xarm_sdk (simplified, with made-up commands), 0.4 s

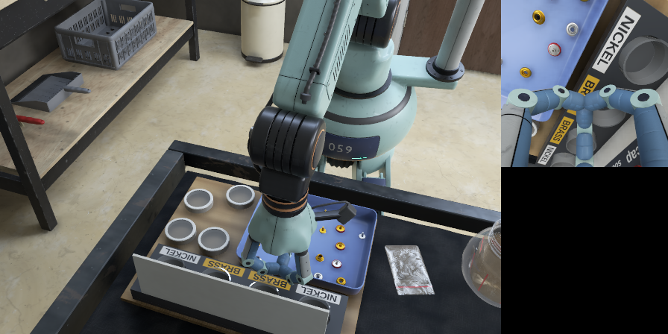R 530 -113 60, 0 0 -100, 98 -22 0, 0, tips 0 -7 131, 6 3 131, -6 4 132. Base. Camera 982 -84 668, -74 -12 -66, -16 99 0
arm.set_servo_cartesian([529.5, -112.7, 60.2, -179.9, -0.1, 77.3])
arm.set_gripper_position(0)
arm.move_thumb(0.0, -7.3, 131.4)
arm.move_index(6.2, 3.3, 131.3)
arm.move_middle(-6.1, 3.7, 131.9)
base.move(0.0, 0.0, 0.0)

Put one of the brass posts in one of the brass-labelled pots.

arm.set_servo_cartesian([564.6, -132.6, 55.0, -180.2, 0.0, 80.5])
arm.move_thumb(0.0, 0.4, 126.4)
arm.move_index(-3.6, -1.7, 124.0)
arm.move_middle(3.3, -4.8, 121.9)
base.move(-0.1, -0.1, 0.0)
